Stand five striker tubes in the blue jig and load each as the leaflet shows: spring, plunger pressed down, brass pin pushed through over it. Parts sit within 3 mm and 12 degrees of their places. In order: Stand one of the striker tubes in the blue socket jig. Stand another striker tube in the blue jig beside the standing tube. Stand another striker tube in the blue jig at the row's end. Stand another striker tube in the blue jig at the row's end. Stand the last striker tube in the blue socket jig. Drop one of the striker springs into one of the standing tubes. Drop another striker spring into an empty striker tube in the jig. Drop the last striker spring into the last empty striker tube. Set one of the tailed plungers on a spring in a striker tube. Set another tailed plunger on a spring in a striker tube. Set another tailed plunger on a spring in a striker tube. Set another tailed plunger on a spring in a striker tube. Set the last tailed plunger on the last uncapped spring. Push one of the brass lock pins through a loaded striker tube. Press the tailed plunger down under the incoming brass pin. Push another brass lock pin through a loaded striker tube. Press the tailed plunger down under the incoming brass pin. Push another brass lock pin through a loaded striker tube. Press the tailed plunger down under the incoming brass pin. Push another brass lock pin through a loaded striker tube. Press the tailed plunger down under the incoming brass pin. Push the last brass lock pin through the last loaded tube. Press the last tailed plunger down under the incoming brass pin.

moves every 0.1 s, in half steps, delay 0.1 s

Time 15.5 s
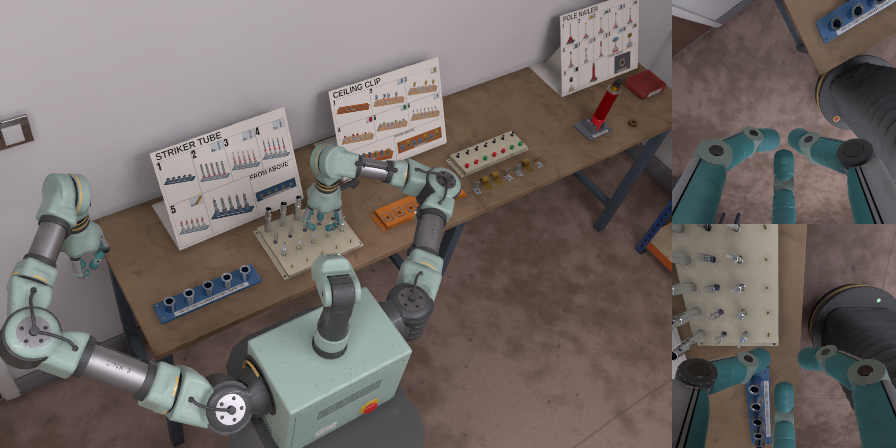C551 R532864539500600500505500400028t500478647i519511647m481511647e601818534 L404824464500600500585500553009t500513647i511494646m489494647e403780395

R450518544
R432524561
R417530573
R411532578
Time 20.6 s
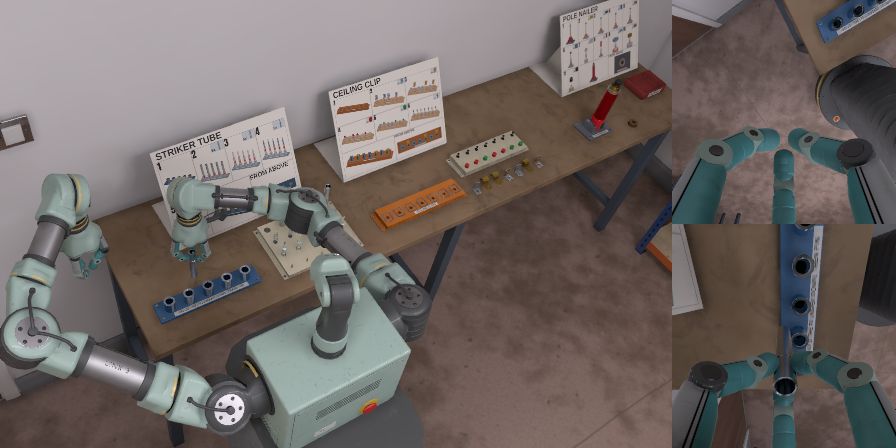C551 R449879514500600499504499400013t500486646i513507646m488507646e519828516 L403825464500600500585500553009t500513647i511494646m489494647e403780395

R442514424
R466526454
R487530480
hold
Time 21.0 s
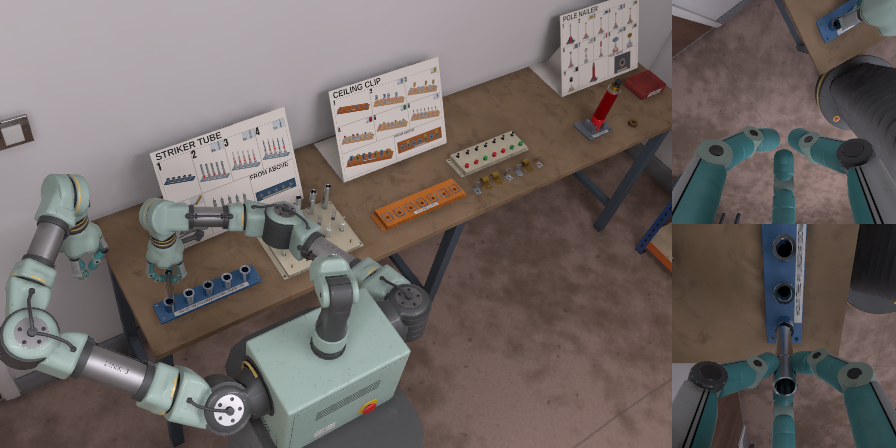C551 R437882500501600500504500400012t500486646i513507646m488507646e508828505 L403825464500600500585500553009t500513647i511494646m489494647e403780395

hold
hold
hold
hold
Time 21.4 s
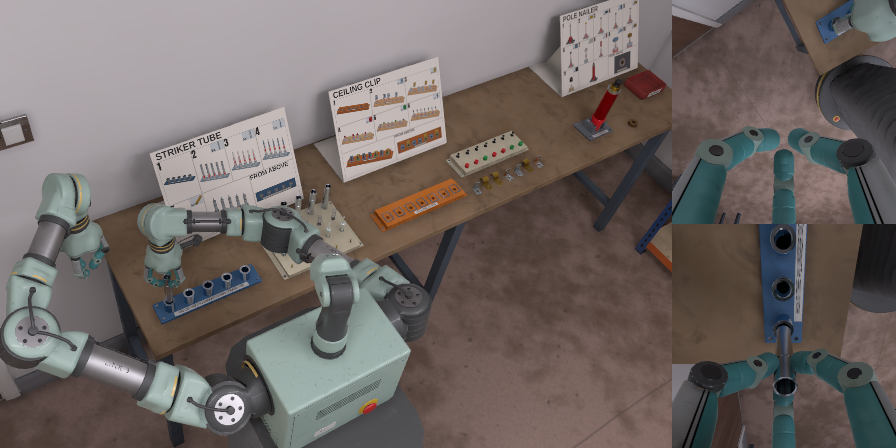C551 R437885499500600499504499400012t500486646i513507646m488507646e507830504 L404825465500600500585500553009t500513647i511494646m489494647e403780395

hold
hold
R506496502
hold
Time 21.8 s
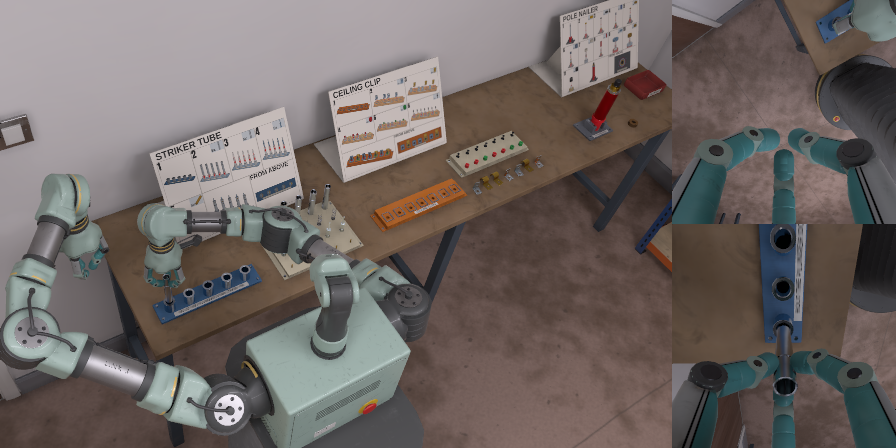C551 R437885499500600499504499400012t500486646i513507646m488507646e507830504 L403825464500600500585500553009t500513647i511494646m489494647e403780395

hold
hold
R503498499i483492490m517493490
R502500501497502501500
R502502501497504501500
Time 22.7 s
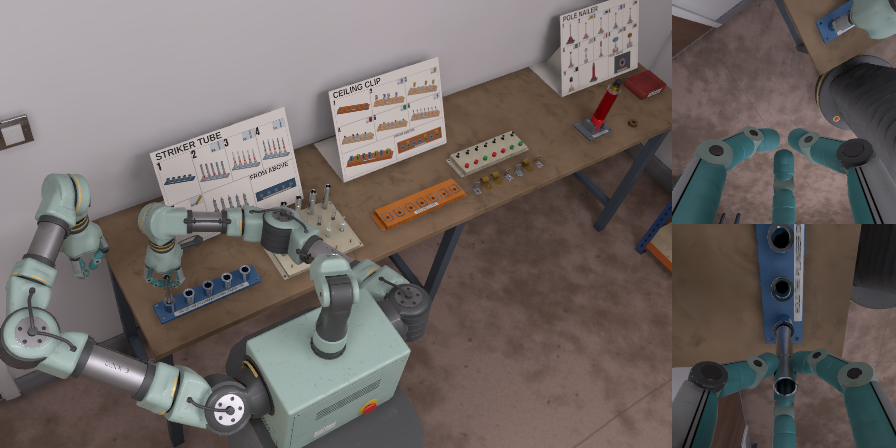C551 R436886499500600498501498400012t500487646i513507646m488507646e507831504 L403825464500600500585500553009t500513647i511494646m489494647e403780395

R504524498
R503532499
R504534500
R504530500
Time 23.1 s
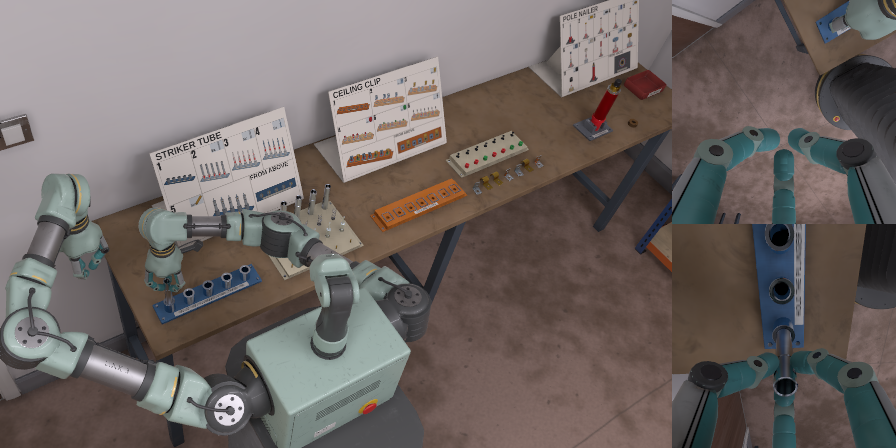C551 R436891499500600498500498400012t500487646i513507646m488507646e507834503 L404825464500600500585500553009t500513647i511494646m489494647e403780395

R506522499
R504510498
R504502498
hold
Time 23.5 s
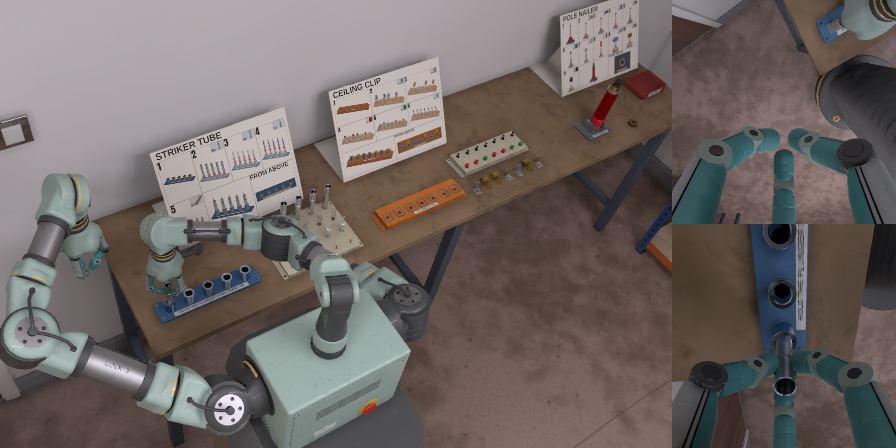C551 R437895499500600498500498400012t500487646i513507646m488507646e507837503 L404825464500600500585500553009t500513647i511494646m489494647e403780395

Rt500511495m516491490
hold
Rt500508496i487494493m512494493
Rt500503499i495498498m505498498
Rt500499500i501500500m500501500
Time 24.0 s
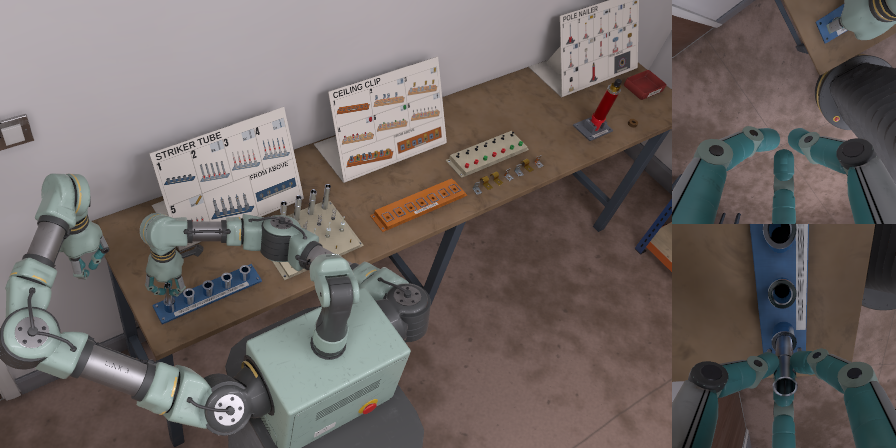C551 R436895499500600498500498400013t500486646i513507646m487507646e507837503 L403825464500600500585500553009t500513647i511494646m489494647e403780395

Rt500498500i502501500m499501500
Rt500497500i503501500m498502500
Rt500496499i503502499m497502499
Rt500495500i503502500m495503500
Ri503502500m496502500
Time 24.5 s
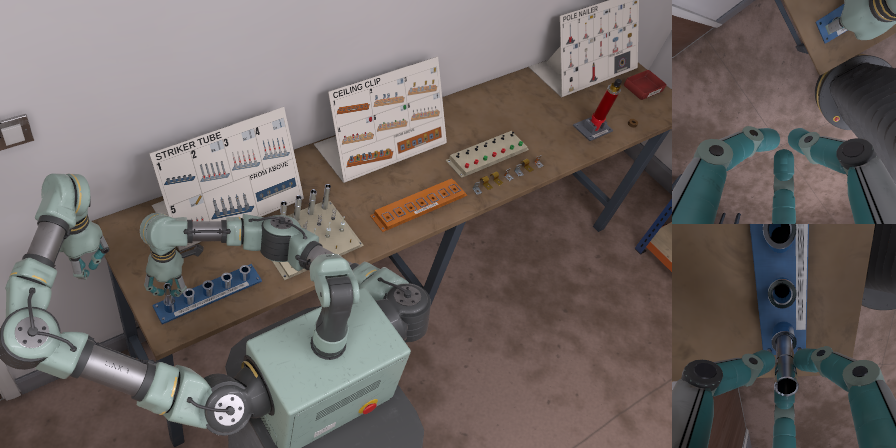C551 R436895499500600498500498400020t500483646i516509646m485509646e507837503 L404825464500600500585500553009t500513647i511494646m489494647e403780395

R504498498
hold
R504496498t500499500
R504478500
R504456500
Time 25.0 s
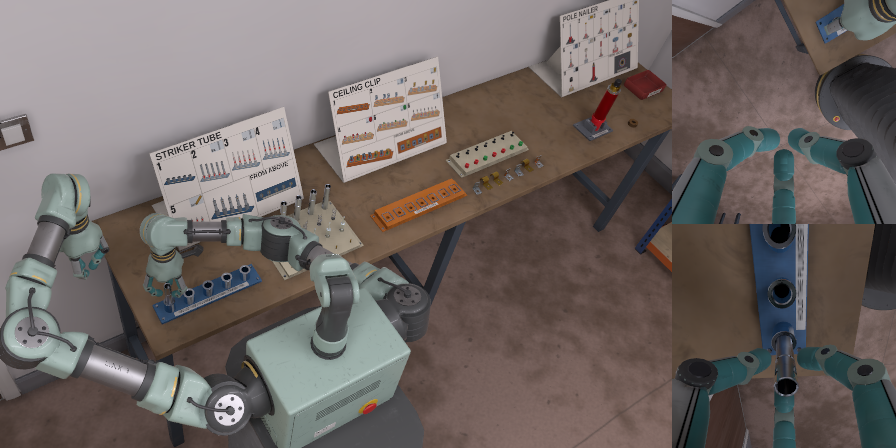C551 R436895499500600498500498400027t500479646i519510646m481511646e507837503 L404825464500600500585500553009t500513647i511494646m489494647e403780395

R507426504
R513408509
R536416533
R559436560
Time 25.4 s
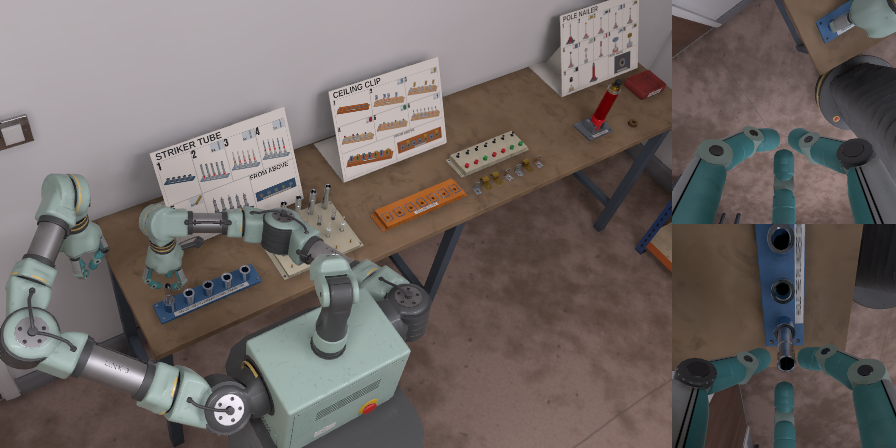C551 R437885500500600498500498400028t500478646i519511646m481511646e508831505 L403825464500600500585500553009t500513647i511494646m489494647e403780395

R580464583500498500500
R588482593
R593496596
R594500594
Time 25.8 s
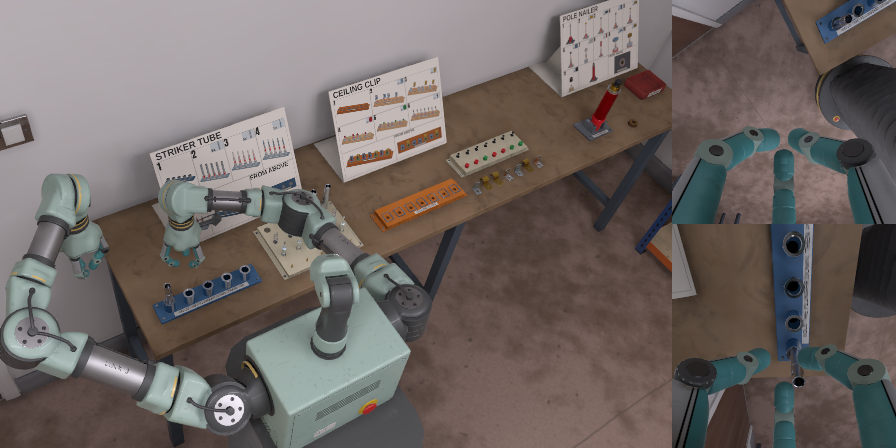C551 R449877513500600499501499400028t500478646i519511646m481511646e519826516 L404825464500600500585500553009t500513647i511494646m489494647e403780395

R594500594
R591498595500498500500
R591498595
R593498596503498499500
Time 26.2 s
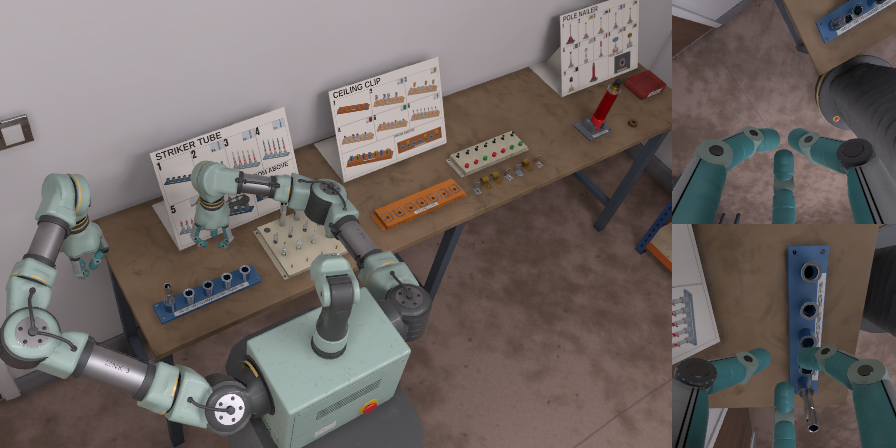C551 R465877530500600498501498400028t500478646i519511646m481511646e535828527 L404825464500600500585500553009t500513647i511494646m489494647e403780395

R593498596
R593498596
R593498596
R593500596500498500500
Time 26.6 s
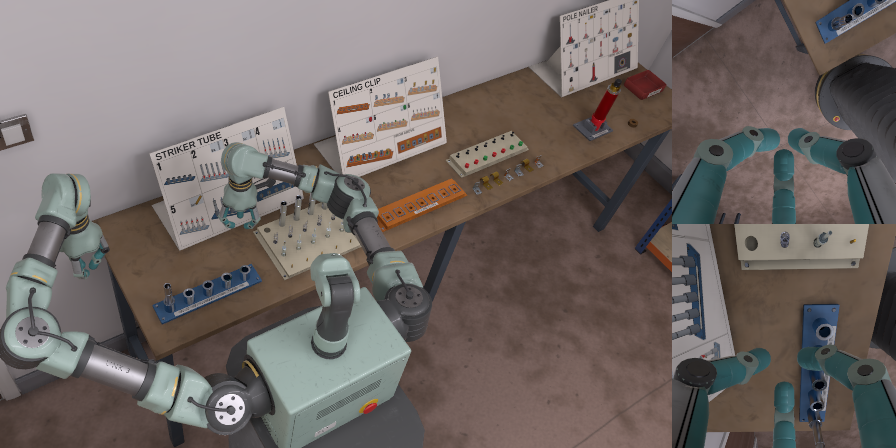C551 R480877548500600499502499400028t500478646i519511646m481511646e549829532 L404825464500600500585500553009t500513647i511494646m489494647e403780395

R593498596
R591500595
R587508590
R579520580503498499500
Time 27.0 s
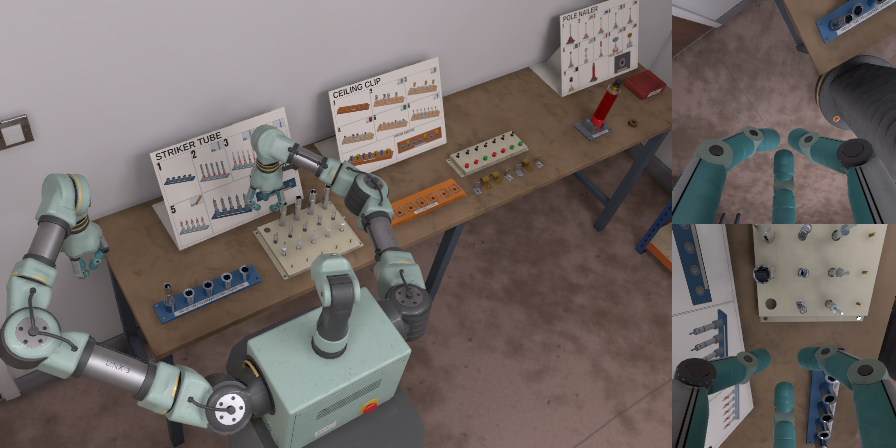C551 R496877565500600499503499400028t500478646i519511646m481511646e559830535 L404825464500600500585500553009t500513647i511494646m489494647e403780395

R557540556
R533554533
R516562513
R508562503
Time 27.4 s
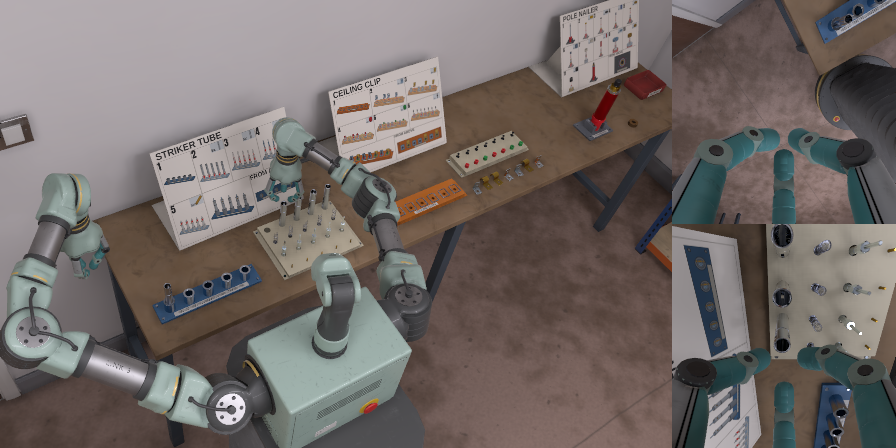C551 R507884577500600500504500400028t500478646i519511646m481511646e564834535 L404824464500600500585500553009t500513647i511494646m489494647e403780395

R504556498
R501546498
R501528498
hold
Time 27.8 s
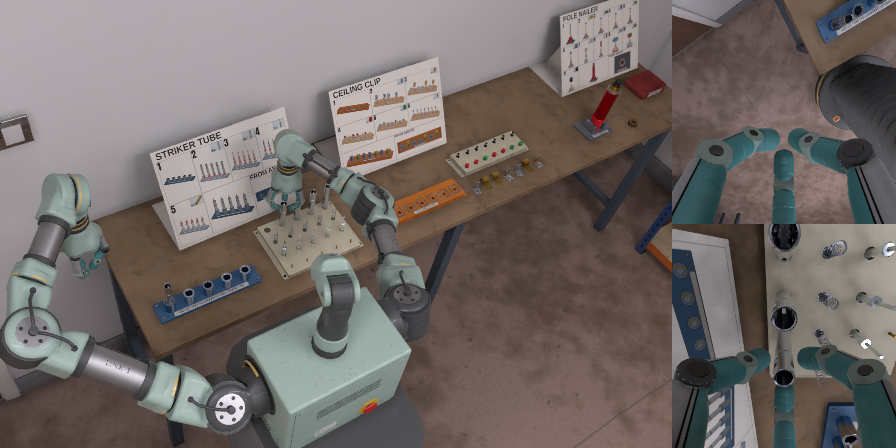C551 R508895578500600500504500400028t500478646i519511646m481511646e564840534 L404825464500600500585500553009t500513647i511494646m489494647e403780395

hold
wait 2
R502498497
Rt500504500i496498500m504497500
hold
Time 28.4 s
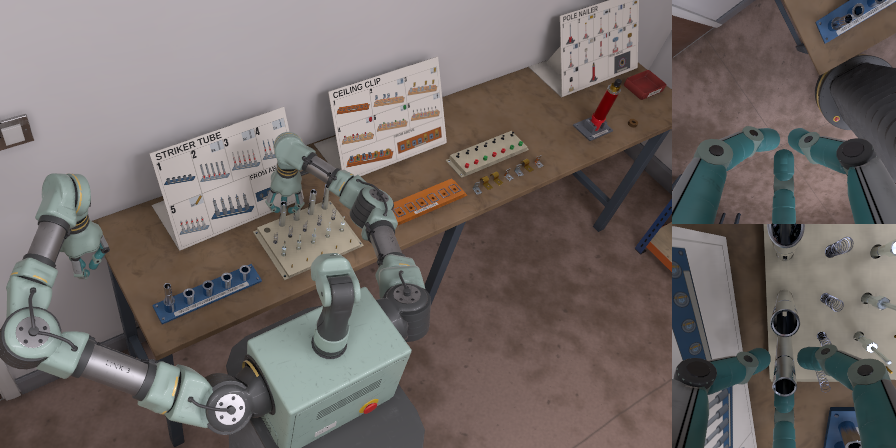C551 R508896578500600500504500400028t500478646i519511646m481511646e563841534 L404825464500600500585500553009t500513647i511494646m489494647e403780395

Rt500504500i496498500m504497500
Rt500504500i496498500m504498500
Rt500504500i496498500m504498500
Rt500504500i496498500m505498500
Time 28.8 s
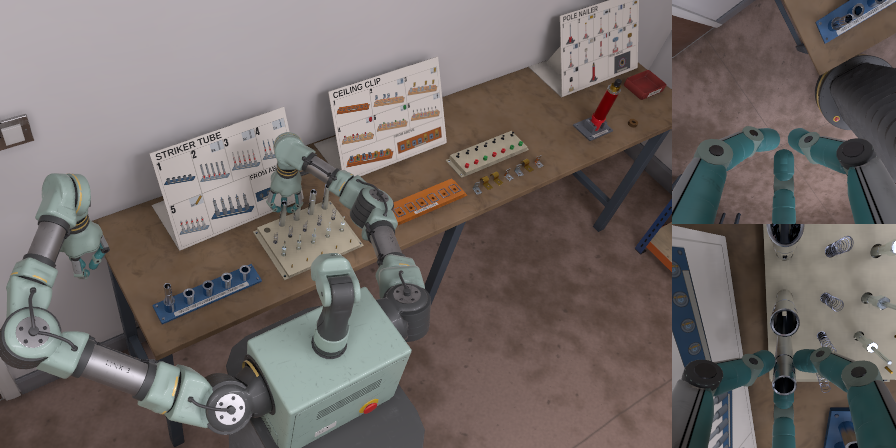C551 R508897578500600500504500400019t500483646i515509647m485508647e563841534 L404825464500600500585500553009t500513647i511494646m489494647e403780395

Rt500501499i497498498m503498498
Rt500506497i491495495m509494495
Rt500511494i485492490m515491490
Rt500512494i484492490m516491490
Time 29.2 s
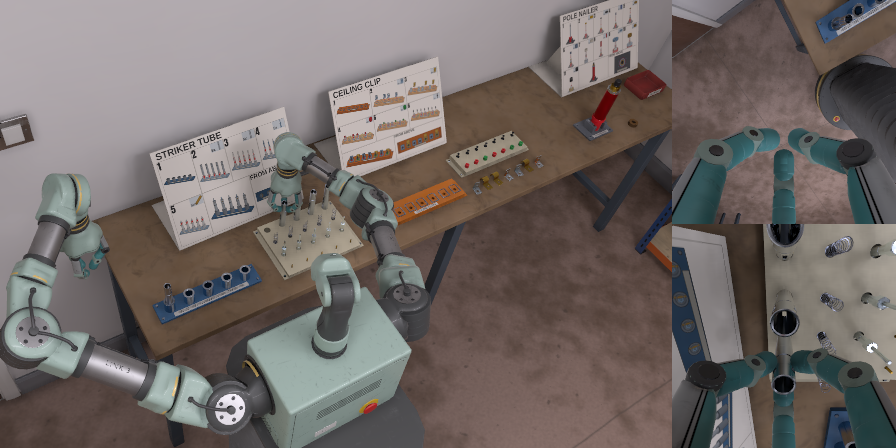C551 R508897578500600500504500400014t500485646i513507646m487507647e563841534 L404825464500600500585500553009t500513647i511494646m489494647e403780395

R504484498i485492491
R503466499
R503440499
R502416497
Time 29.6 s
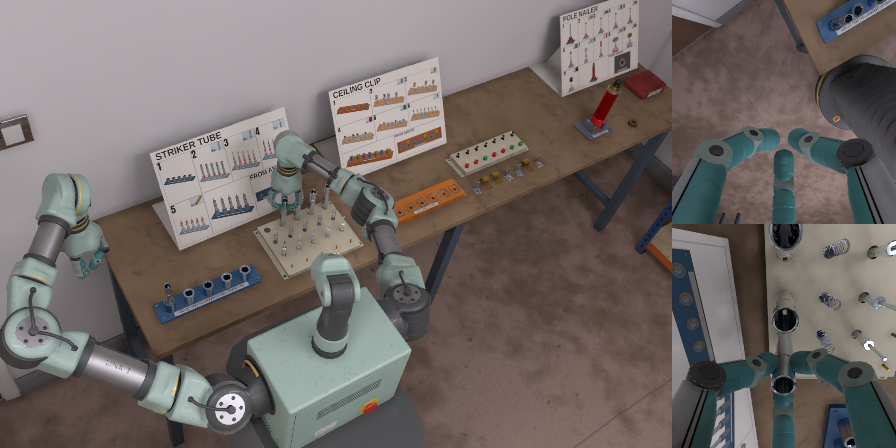C551 R508894578500600500504500400013t500486646i513506646m487506646e564840534 L404825464500600500585500553009t500513647i511494646m489494647e403780395

R489408481
R467418455
R444442428
R427470410
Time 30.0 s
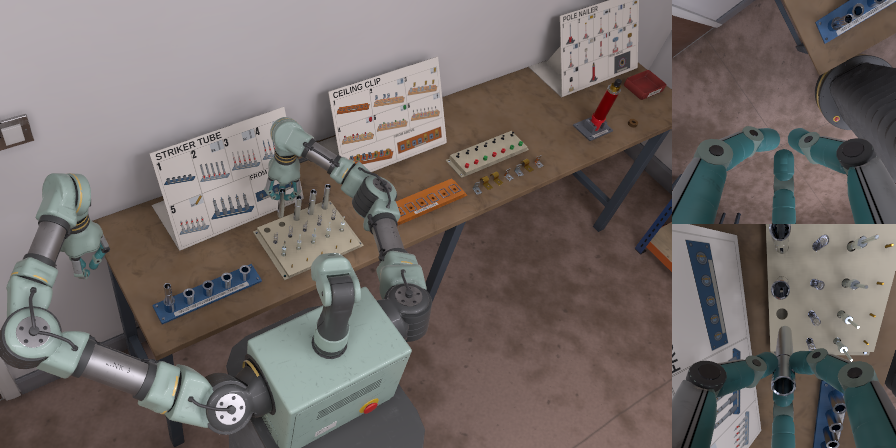C551 R504879574500600500504500400013t500486646i513506646m487506646e564832536 L404824464500600500585500553009t500513647i511494646m489494647e403780395

R418490399
R415500395
R417500393
R417500393
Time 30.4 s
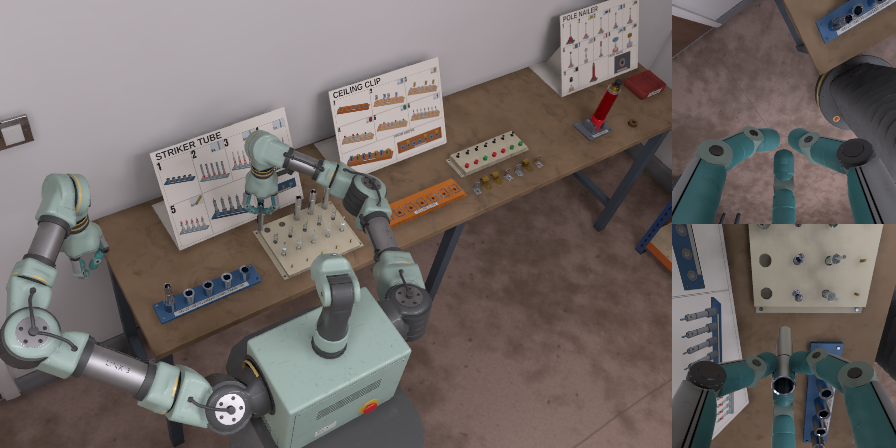C551 R490878556500600501504501400013t500486646i513506646m487506646e557830535 L404825464500600500585500553009t500513647i511494646m489494647e403780395

R417500393
R417500393
R415500395
R415500395499500502500e415506462
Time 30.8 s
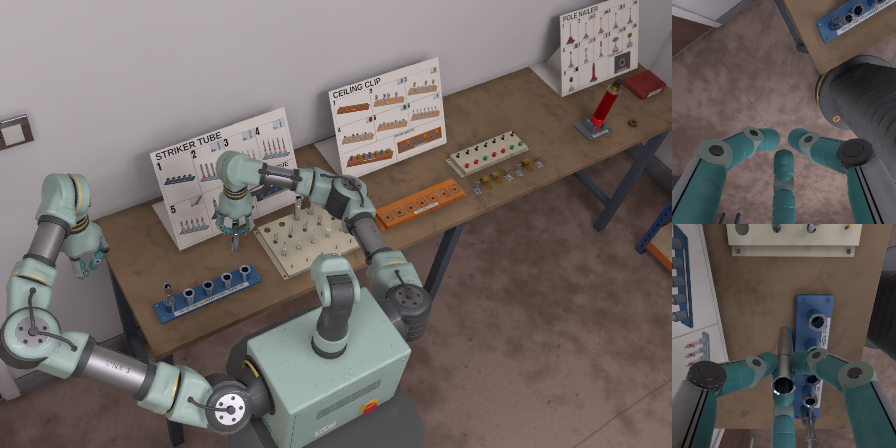C551 R474878537500600500504500400013t500486646i513506646m487506646e546829531 L404825464500600500585500553009t500513647i511494646m489494647e403780395

R417500396
R418500395
R420502398
R426506404
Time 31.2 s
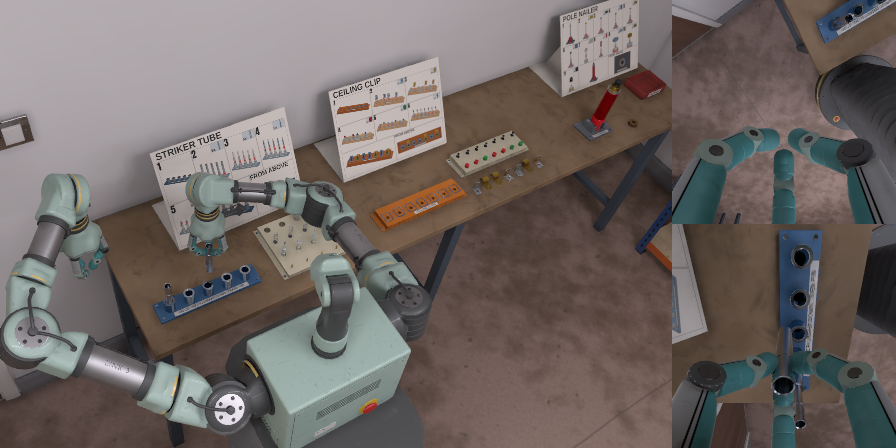C551 R459879519500600500504500400013t500486646i513506646m487506646e531829524 L403825464500600500585500553009t500513647i511494646m489494647e403780395

R444514425
R466526454
R487528480
R500518493
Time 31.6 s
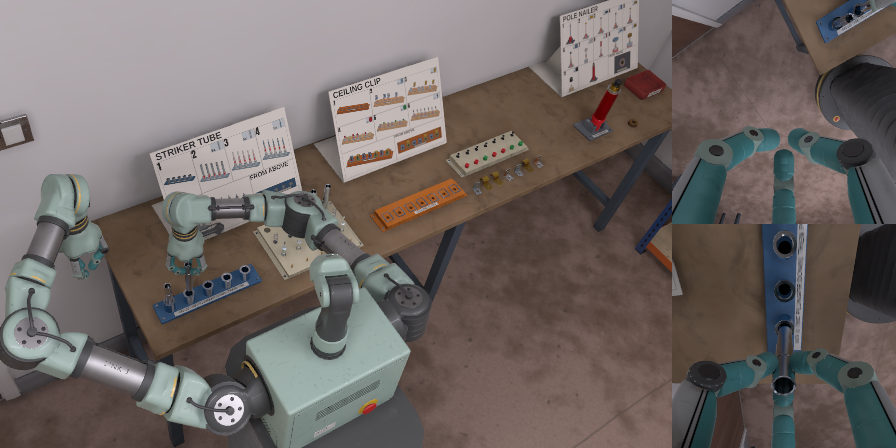C551 R449882507500600500504500400013t500486646i513506646m487506646e519829516 L403825464500600500585500553009t500513647i511494646m489494647e403780395

hold
hold
Ri485493492m516493491
hold
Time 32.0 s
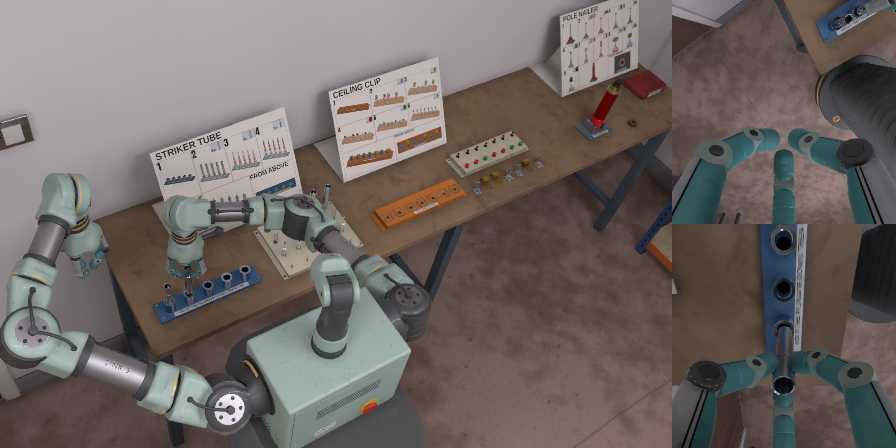C551 R449884506500600500504500400013t500486646i513506646m487506646e519831515 L404825464500600500585500553009t500513647i511494646m489494647e403780395

R503498499
hold
R503498499502502501500
R503496499503502499500
